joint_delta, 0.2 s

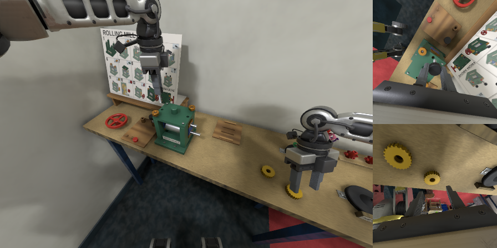R joints 91 77 -110 116 -82 99 33, 255 -358 897, -50 -5 -86, 11 -99 0, 55. L joints 114 17 -109 68 -64 88 137, 527 93 1076, 1 0 -100, 100 0 1, 28. Torso joints 415. Base. Camera 122 -1 1292, 72 -1 -70, -1 -100 0

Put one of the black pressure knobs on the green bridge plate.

R500500500501500500500500 L499492487508509486624489 B500500500
